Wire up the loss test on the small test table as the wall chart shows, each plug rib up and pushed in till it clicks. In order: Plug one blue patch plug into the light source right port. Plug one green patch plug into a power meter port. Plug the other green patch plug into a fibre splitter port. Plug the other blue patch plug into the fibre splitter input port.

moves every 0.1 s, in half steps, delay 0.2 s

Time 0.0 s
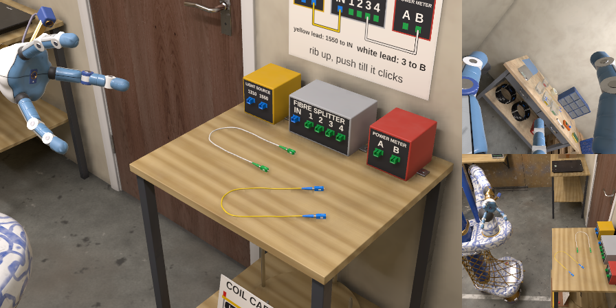C533 R453594440588507453458467415142t500418647i571541647m429541647e318585486

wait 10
R501502503t500506500i495497500m505497500
R505504504t500512500i490494500m510494500
Ri490494500m510494500
Rt500509499i491495499m509495499
Rt500506500i491495500m509495500
Rt500505500i490495500m510495500
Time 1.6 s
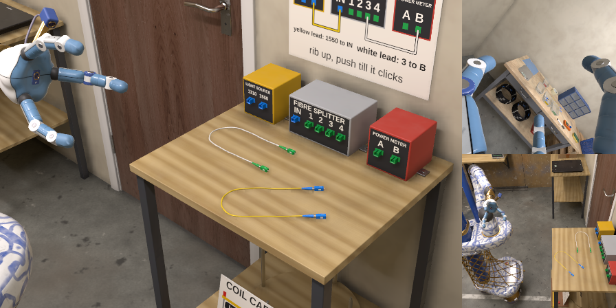C533 R453595441588507453458467415122t500431647i560534647m440534647e318584485

R500500500t500506500i490494500m510494500
Rt500507500i490494500m510494500 B501499500
Rt500508500i490494500m510494500 B506494500
Rt500508500i490494500m510494500 B514487499
Rt500508500i490494496m510494496 B523479498
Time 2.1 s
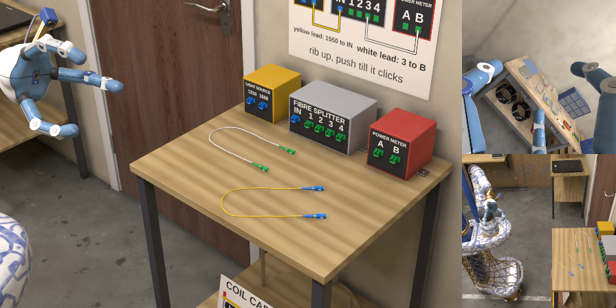C533 R454595441588507453458468415094t500440647i545526647m455526647e320584485

Rt500508500i490494492m510494492 B530471497
Rt500509500i490494488m510494488 B536465497
Rt500509498i490494489m510494489 B542461497
Rt500512493i490494493m510494493 B545458497
Rt500512489i490495497m510495497 B546456497
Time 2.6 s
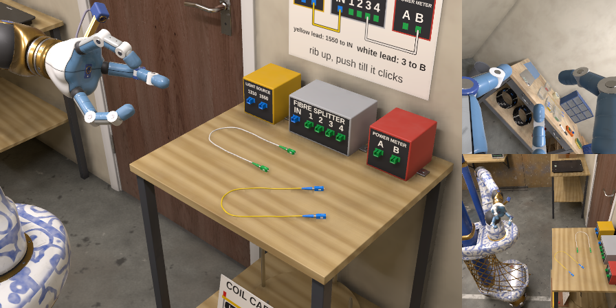C533 R477595445588507452457467416060t500454646i529517636m471517636e343584491

Rt500512488i494497499m506497499 B546456497
Rt500511492i495497500m505497500 B544459496
Rt500508496i496497500m504497500 B539463496
Rt500507499 B534468498
Rt500505500 B527475498
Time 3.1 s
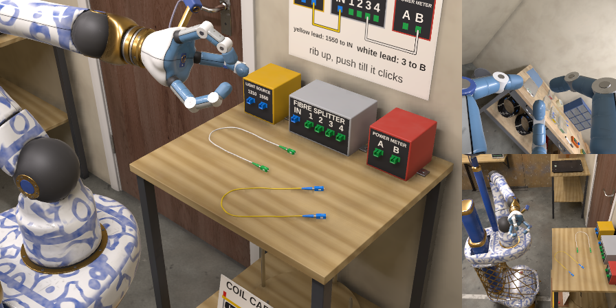C533 R510595451587507451456467417033t500472633i519511633m481511633e376584499

Rt500505500 B519482498
Rt500502499i499500499m501500499 B509491499
Rt500505497i494497496m506497496
Rt500501499i499500499m501500499
Rt500504498i495497497m505497497
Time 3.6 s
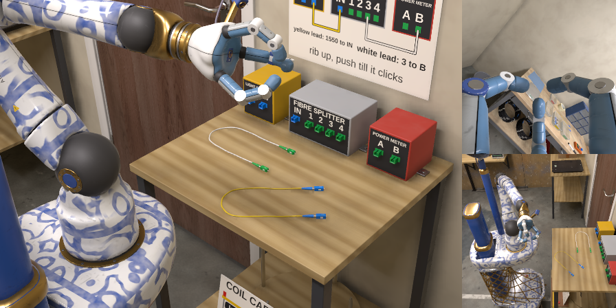C533 R521595453587507451455467417025t500477632i517510632m483510632e387584501

Rt500501502i503502502m497502502
hold
hold
hold
hold
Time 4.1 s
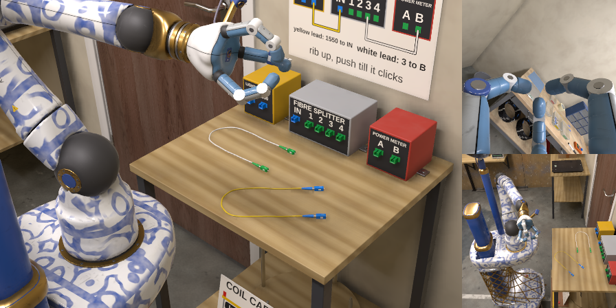C533 R521595453587507451455467417023t500480633i517510632m483510632e387584501

R504500502500498500500
R509498504499494502500
R517498505501490503500e510490496
R525500508500486504500e516486493
R532504511501482509500e519482486
R535508510501478513500e524478479
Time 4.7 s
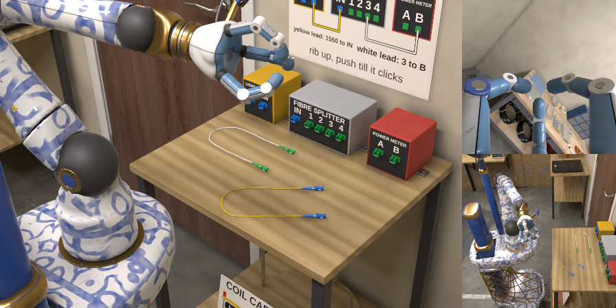C533 R524595454589509455460467414024t500480633i517510632m483510632e389582500

R536520506501476518500e530474475
R535532504504474523500e535472473
R528548494504476532500e538470470
R518564483506480539500e543470468
R503582467506486548500e549470466
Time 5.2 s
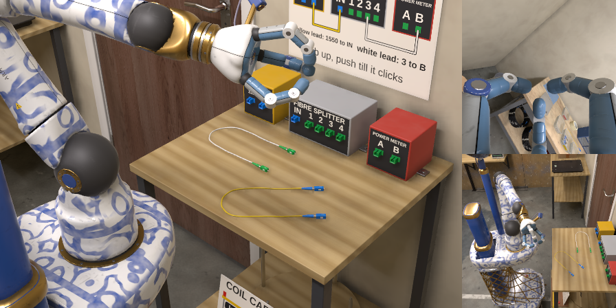C533 R532600456594522473482464408024t500480633i517510632m483510632e396576495

R488596450505492556500e556470464
R494608461511498563500e577466454
R538606524527500554500e606464442
R580602595536502543500e631468444
R589602640537504537500e641480461
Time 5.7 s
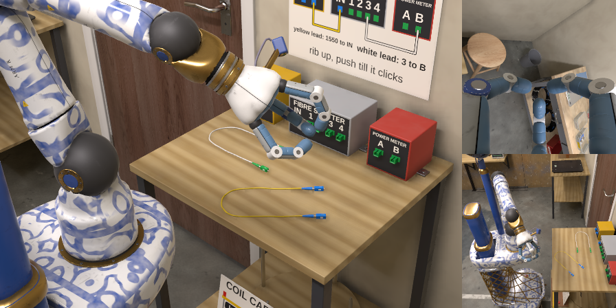C533 R534627449572568488510473404024t500481633i517510632m483510632e417566481

R574606662532504537500e645494484
R554610669524506536500
R533614672518508535500
R513614668512508533500e617530552
R494610657508508529500
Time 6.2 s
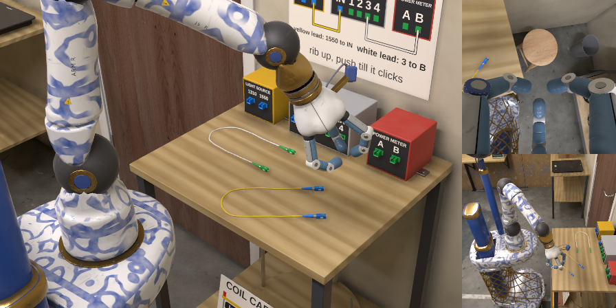C533 R551654484546589506509502400024t500480633i517510632m483510632e448564478

R477606646503508525500
R467598627498508521500
R461588611495508517500
R459578594494508515500
R463564574495506511500e527534550
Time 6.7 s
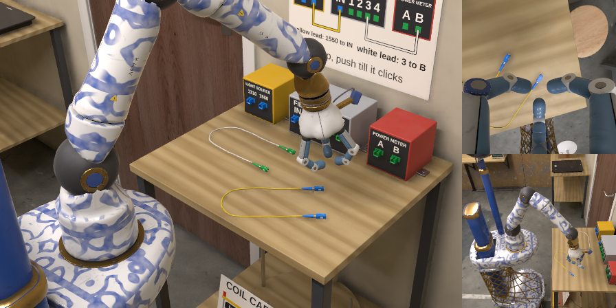C533 R548684523520598506499506400024t500480633i517510632m483510632e474574495

R470548552497504507500
R477532534498502504500
R486518518499502502500
R495506507
hold
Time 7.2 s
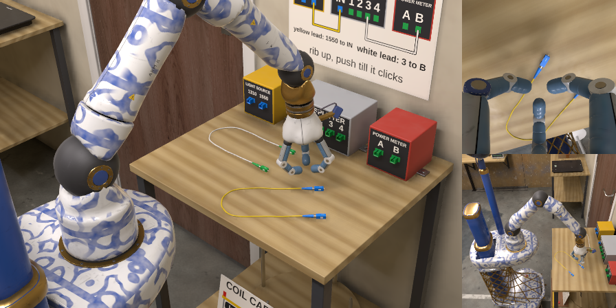C533 R538700542510599499493500400024t500480633i517510632m483510632e481584510

hold
hold
R501502498
R500516496
R501532492500502500500
R502540490
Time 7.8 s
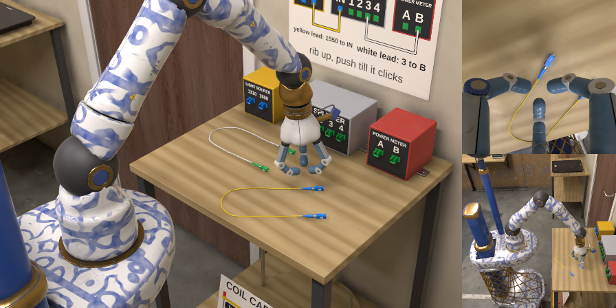C533 R538701542510599500493500400024t500480633i517510632m483510632e481584510

R501540492500502500500
R500534494
R499528497
R498520499
R500512500
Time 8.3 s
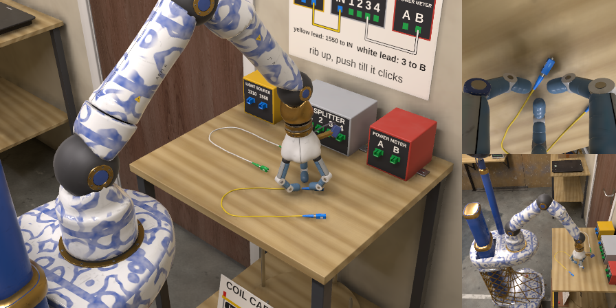C533 R538712540510599499491500400024t500480633i517510632m483510632e486589513

R500506500
Rm500500501
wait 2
Rt500505500i496497500m503498501
hold
Rt500505500m503498501
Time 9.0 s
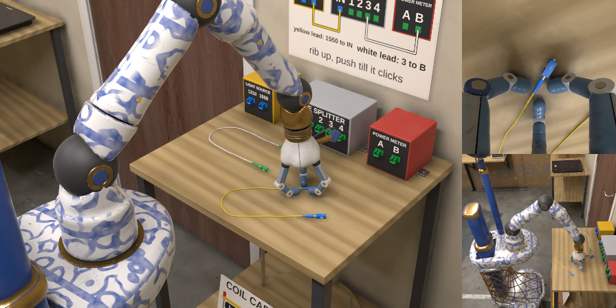C533 R538713540510599499491500400022t500481633i517510632m484510632e486590513

Rt500504500i496498500m503498501
Rt500504500i496498500m503498501
Rt500504500i496498500m503498501
Rt500504500i496498500m503498501
Rt500505500i496497500m503498501
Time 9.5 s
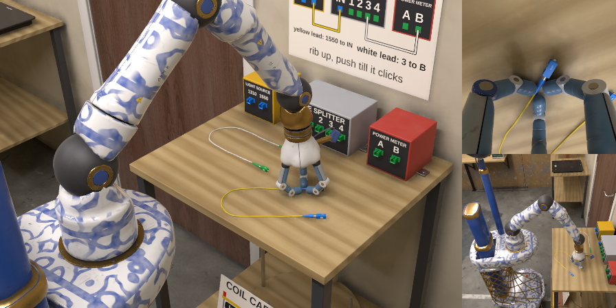C533 R538713540510599499491500400009t500488633i511507633m489507632e486590514

Rt500499500i496497500m503498501
Ri495496499m504498500
Ri494496499m500499500
Ri495496499m499500500
Ri495497499
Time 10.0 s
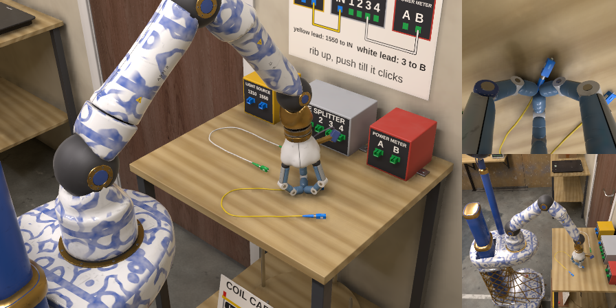C533 R538713540510599499491500400003t500489633i507504633m492505633e486589513

Ri495496499m499501500
Rt500502499i498498498m501500499
Rt500504498i496497496m504498498
Rt500505497i495496495m506497497
hold
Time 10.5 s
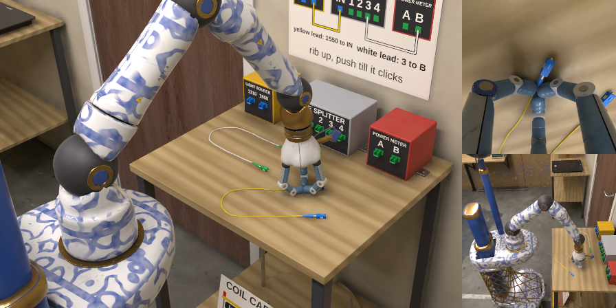C533 R538713540510599499491500400003t500488633i505503634m491505632e486589513

R500498500i495496496
R500492500
R500484500t500503498m504499498
R500478500i496497497m503499498
R500472500
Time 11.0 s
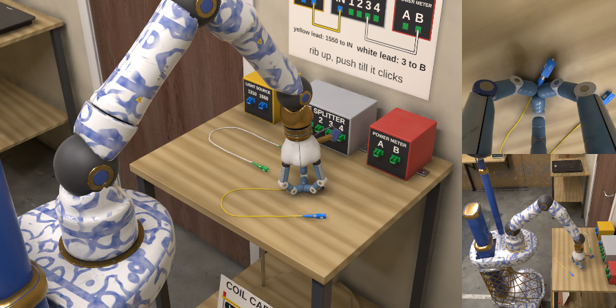C533 R538712540510599499491500400002t500488633i505504633m492504632e485589513

R500466500
R500470500
hold
hold
R500500500
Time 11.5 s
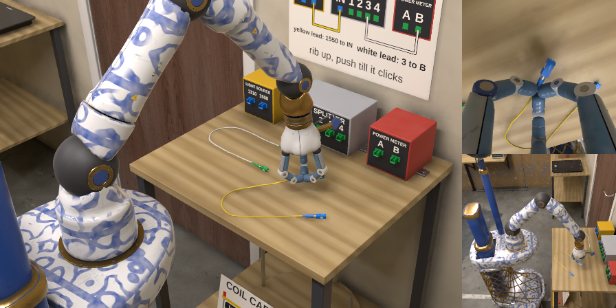C533 R538705540510599499491500400002t500488633i505504633m492504632e483585511

hold
R481498505e492494499
R448498516e475484503
R416498526e457476510
R395496535498498499500e442474515
R385496539498496499500
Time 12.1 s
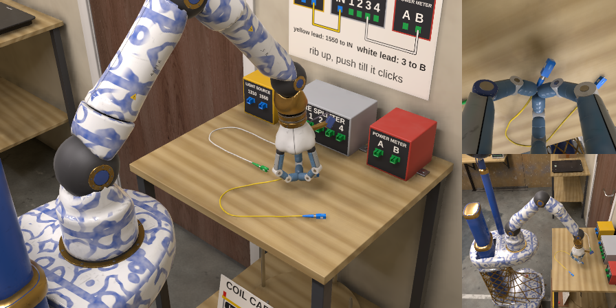C533 R531705542510599499491500400002t500488633i505504633m492504632e477582512

R379496541499494502500
R381496542498490504500i496496496m504499497
R384496545497488503500m503499498
R384494552497488501500i496497497
R384494552497486501500
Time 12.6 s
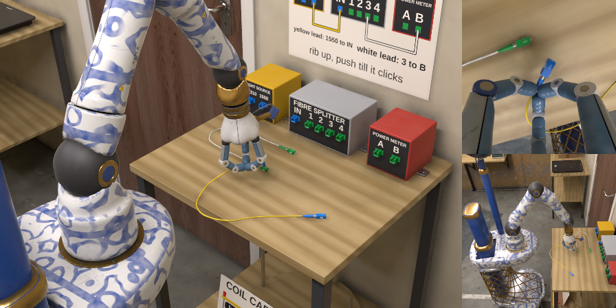C533 R499704553511599499497499400002t500488633i505504633m492504632e459577516

R387494555498484504500e442500521
R391496561498484504500e437506528
R392494568497482503500e433512531
R398494570497480501500
R408494581497476501500
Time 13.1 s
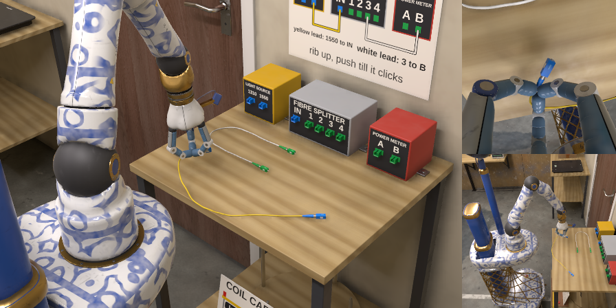C533 R471703567510599498510497401002t500488633i505504633m492504632e445576521

R421494593497472503500
R449494602497472503500
R491494602498470504500
R541494590498470504500i495496496m504498498
R585496572498470504500t500504497m504498497
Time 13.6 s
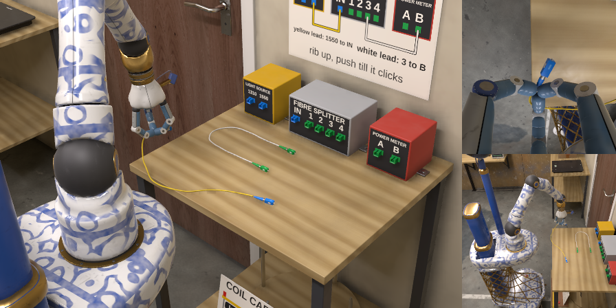C533 R449701590510599496532493406002t500488633i505504633m492504632e435584532

R611500550498474504500
R626500530499478502500
R631502513500480500500t500504498
R629502501502482501500
R624502493500486500500
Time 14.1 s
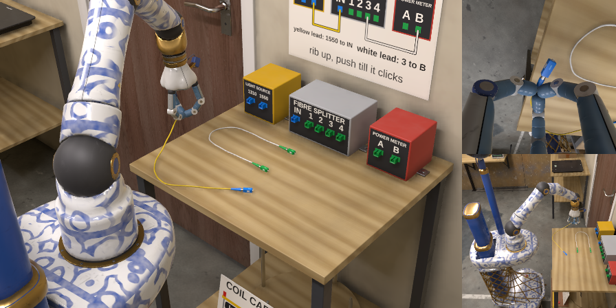C533 R470700608508600495556492417002t500488633i504504633m492504632e448596543

R613502488500490500500
R591502488500492500500t500503498i496496496m504499498
R565500488i496497497m503499498
R538500492
R516500498
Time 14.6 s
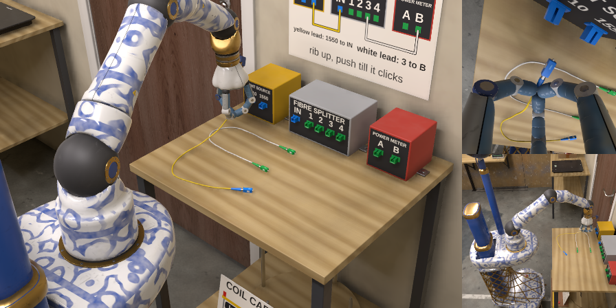C533 R501701606507600496566492425002t500488633i504504633m492504632e465603543

hold
hold
hold
R505498504503498499500
R510498508503496499500
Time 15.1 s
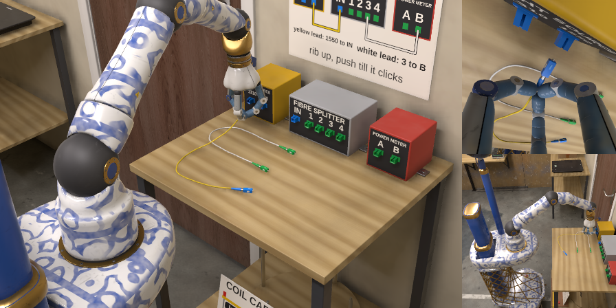C533 R506701605507600496566492425002t500488633i504504633m491504632e467604543

R510498508
R507500509
R506500507
R508500507
R506500507
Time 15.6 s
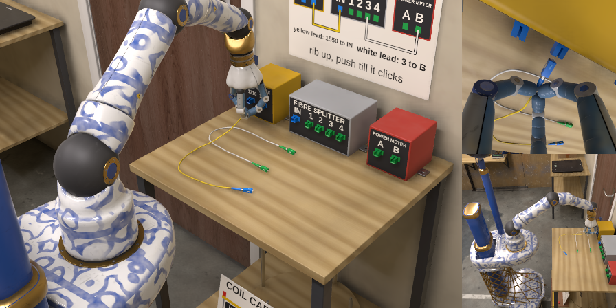C533 R508701607508600497567492426002t500488633i504504633m491504632e468606543

R504500506
R505498504504498495500e504494495
R506500502509498493500m504499498
R504498502517498485500i497496497
R502498501522498477500
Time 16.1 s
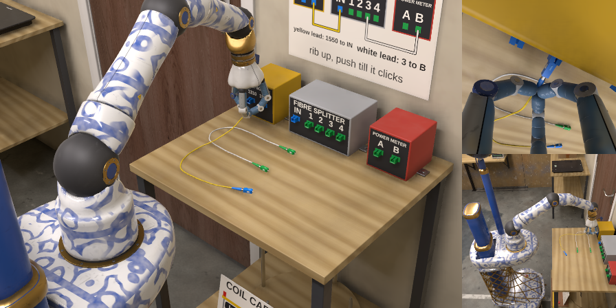C533 R510701609510600499568493427002t500488633i504504633m491504632e469607544

R500498500526498474500t500504497i496495496m505498497
R498500499525498476500m505498497
R498498499525498476500
R498498499524498478500
R498498499514498486500
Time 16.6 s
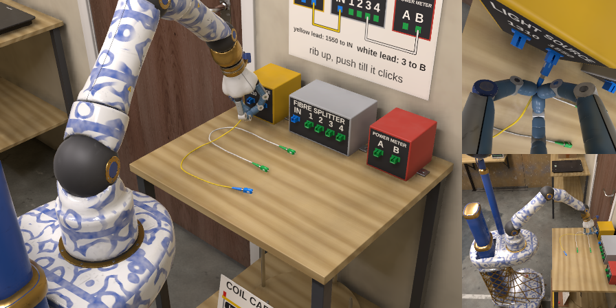C533 R510701610530593520568494427002t500488633i504504633m492504632e461596539

Rt500503498i497496497m504499498
R501498498501500498500
hold
hold
R500500500
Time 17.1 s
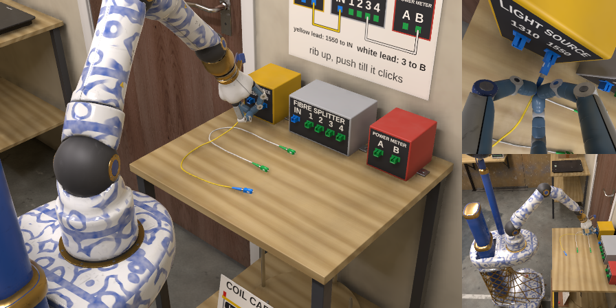C533 R510701609537588529568495427002t500488633i504504633m492504632e454593539

R500500500500496500500t500506496i494495494m506497496
R502500501500486500500t500510494i489492490m511494492
R503498499500480500500t500512491i486490486m515492488
R503498497500478500500t500513491i485489485m516492487
R504500500500480500500t500514489i483488482m518491485
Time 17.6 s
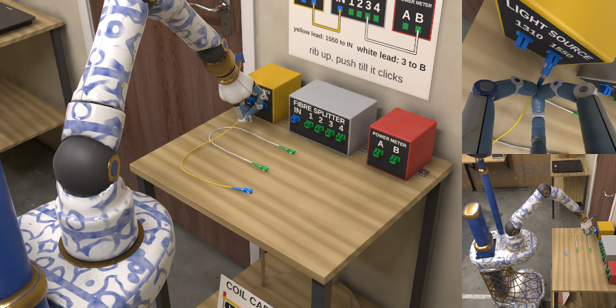C533 R511701610535588532574495433001t500489633i503504633m492503632e457592537

R506500502t500516488i482487480m519491483
R508498506i481487480m520490482
R511498511
R513500510
R515500511
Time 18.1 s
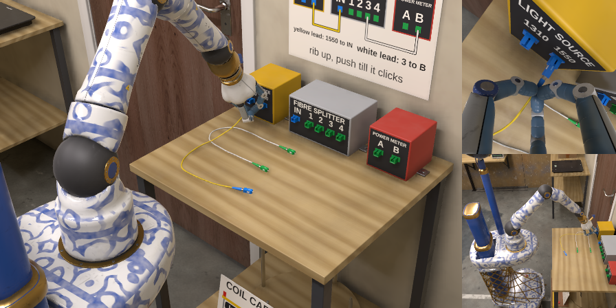C533 R511701610531588534580495440000t500489633i501504632m491502632e461592535

hold
R511498509
Rt500517487
hold
hold
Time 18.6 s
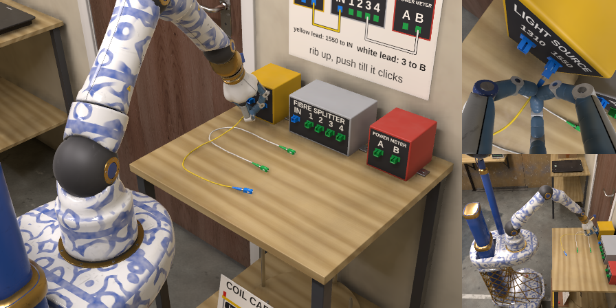C533 R512701611531588535580495441000t500489633i501504632m491502632e462593536

R504500502
R501500498
R499500497i482487480
R498500495
Rm521491481
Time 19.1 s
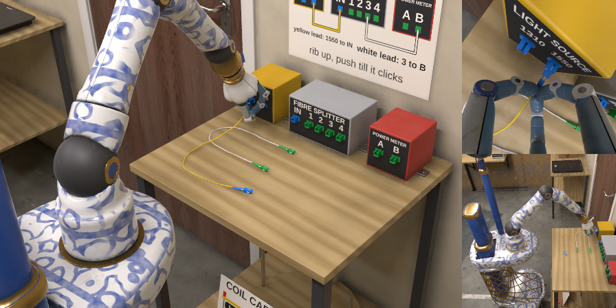C533 R512701611532588535580495440000t500489633i501504633m491502632e462592536

Ri482486479
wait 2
R499500497t500515489i485488482m519492484
R501500498t500506494i496494491m509498492
Rt500495499i510503498m496505499
R499498497t500491500i515506500m492508500
R495496496t500490501i515505501m490508502
R493496495m493505502
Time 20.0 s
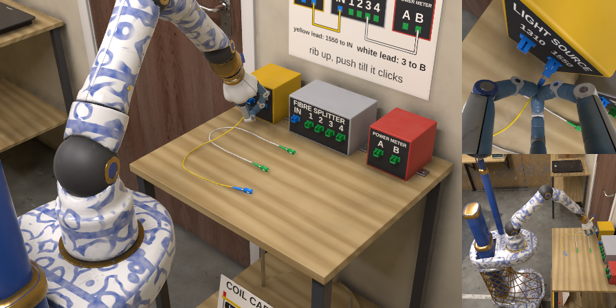C533 R512701611532588535580495440004t500487632i505506631m491504630e462592536

R494494493t500498500i504502501
R494492493
Rt500501500
hold
hold
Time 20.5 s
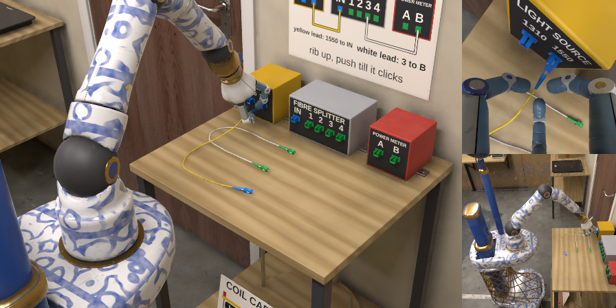C533 R511700609532588535580495440024t500480633i517510632m483510632e460591534

R492476482501500503500
R485454462505502504500
R485454446515520515500
R489464442524540527500
R495478444526550532500
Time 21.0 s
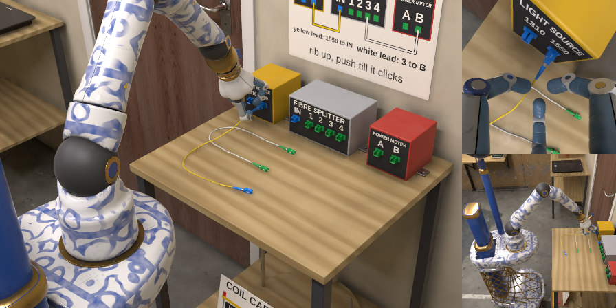C533 R509695606531588536579497439024t500480633i517510633m483510632e459586530

R498488447523556533500
R499496450516558530500
R499500454508558529500
R500504459499558530500
R503510460494560530500e485500509
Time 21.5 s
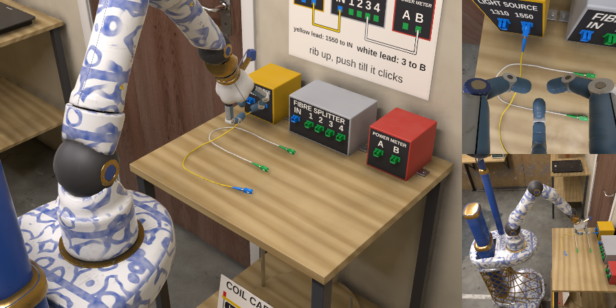C533 R507689591526587542540529413024t500480633i517510633m483510632e460577516

R503512460489560528500e486504518
R505516461485560526500
R504520465484560524500
R504526465480560522500e474528552
R503534462477560519500e467542571
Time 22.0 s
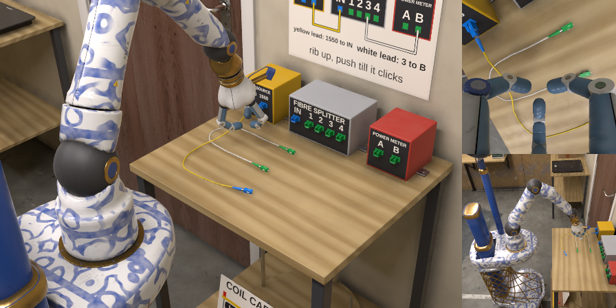C533 R507692579520595523480527406024t500480633i517510633m483510632e456577519

R501540466476556516500e469554576
R502540473480538511500e479552563
R501534481484520507500e487542547
R500520489e494524526
hold
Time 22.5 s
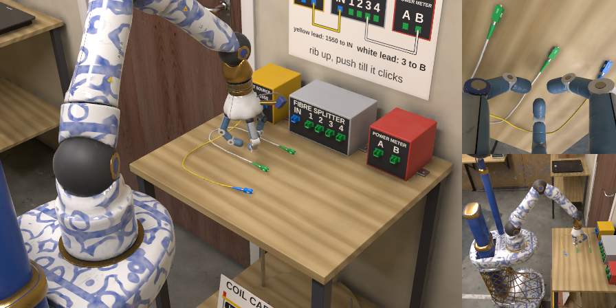C533 R508701569509600497433504426024t500480633i517510633m483510632e450588535

hold
hold
R510522497499502502500e505518515
R516542492499504502500e508534527
R513542495e505532526
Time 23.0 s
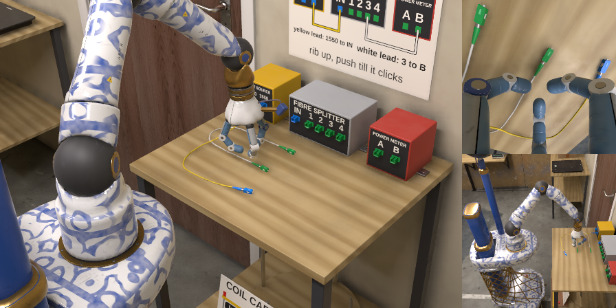C533 R508706568507599493430500428024t500480633i517510633m483510632e449593540

R503528497e501522518
R500518500e497516512
R500514500e495514511
Re498506506
Rm500499501
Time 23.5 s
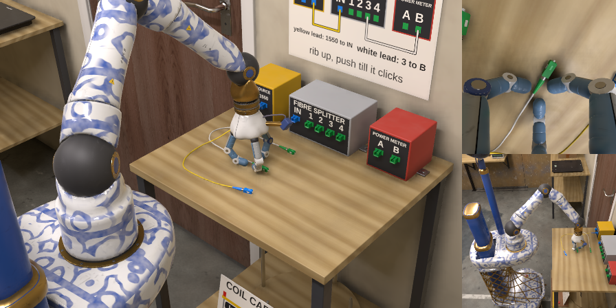C533 R510713567507600493430500429024t500480633i517510633m483510632e450599545

R501504498
Rm499499502
Rt500503500i498498500m501499502
Rt500505500i496497500m503498501
hold
Rt500504500i496498500m503498501
Rt500504500i496498500m503498501
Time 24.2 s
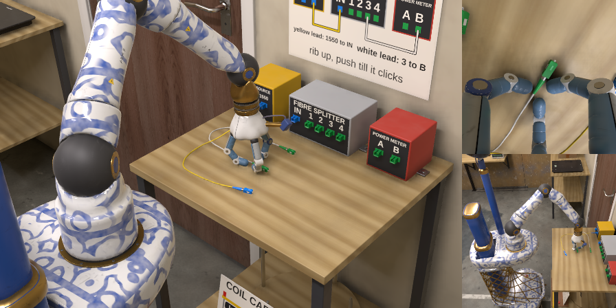C533 R510713567507600493430500429020t500483633i516509633m484509632e450599545

Ri496498500
Rt500504500i496498500m503498501
Rt500504501i496497500
Ri496497500m503498502
Rt500498500i495497500m499500501
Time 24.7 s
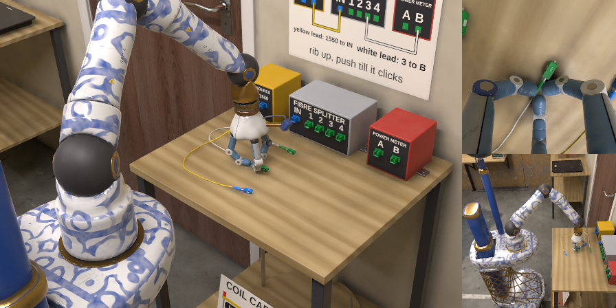C533 R510713567507600493430500429007t500489632i510506633m490506631e450599545

hold
Ri494496499
Ri495496499
Rm499501501
Ri495496500
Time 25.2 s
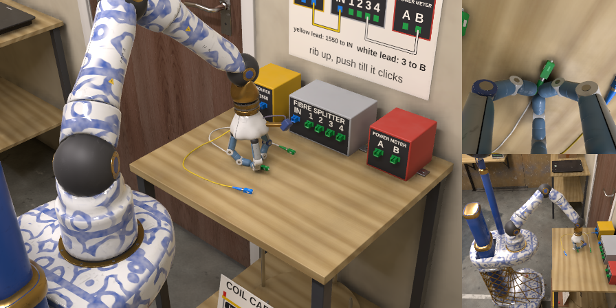C533 R510713567507600493430500429005t500488632i506504633m490506632e450599545

Rt500502499i498498498m502499499
Rt500504498i496497496m504498498
hold
Ri496496496m504498498
R497496501
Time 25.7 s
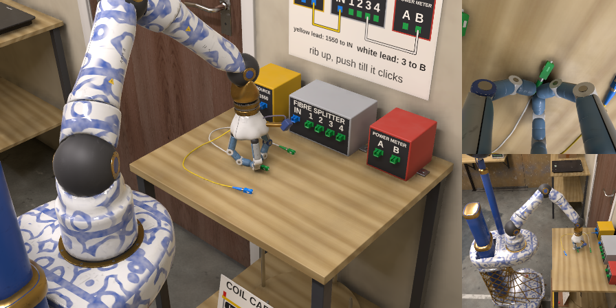C533 R510713567507599493430500429003t500487632i503504633m490505631e450599545

R497490501
R500482500
R501474498
R500468500
R500466500498500499500
